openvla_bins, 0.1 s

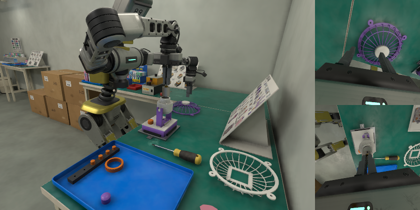R 40 -102 707, -3 94 33, 91 16 -37, 5. L 211 -75 1081, -3 94 33, -38 29 -88, 70. Base. Camera 375, 3 -94 -33

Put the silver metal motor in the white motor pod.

128 129 129 128 128 128 0 128 128 128 128 128 128 162 128 128 128
